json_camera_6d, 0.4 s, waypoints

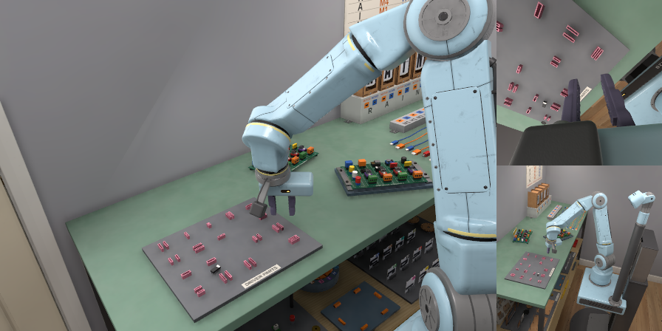R 59 91 825, 11 79 61, 98 0 -18, 27. Base. Camera 577, -8 -88 -47
{"arm": {"position": [0.059, 0.091, 0.825], "rotation": [0.139, -0.615, 0.776, 0.984, -0.002, -0.177], "gripper": 0.027}, "base": [0.000, 0.000, 0.000]}

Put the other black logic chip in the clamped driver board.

{"arm": {"position": [-0.008, 0.119, 0.789], "rotation": [-0.402, -0.563, 0.722, 0.915, -0.257, 0.310], "gripper": 0.027}, "base": [0.000, 0.000, 0.000]}
